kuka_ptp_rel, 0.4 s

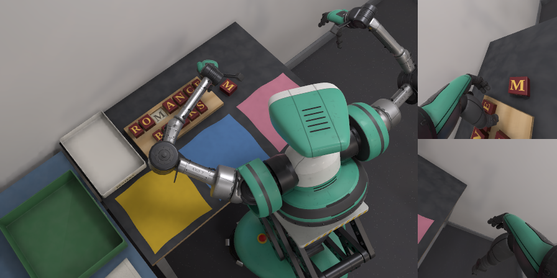R joints 73 77 -12 118 -100 100 -149, 495 -348 179, 0 0 -100, 100 0 0, 96, tips 15 -12 123, 21 106 124, 4 106 125, -13 107 122, -28 104 102. L joints 131 49 -97 110 78 -67 33, 594 116 81, 7 14 -99, -87 49 0, 59, tips 15 -10 124, 24 -84 126, 7 -83 125, -10 -40 66, -21 -39 60. Torso joints 88. Base. Camera -265 517 1520, 40 -18 -90, -47 -88 -4

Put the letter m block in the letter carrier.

R: PTP_REL {A1 0.61, A2 -0.26, A3 -0.12, A4 -0.10, A5 -0.04, A6 0.43, A7 -0.01}
L: PTP_REL {A1 -0.87, A2 -0.74, A3 0.98, A4 -0.62, A5 6.95, A6 5.17, A7 -15.18}
L: GRIP(59.4)
SET_torso({t1 -1.2})
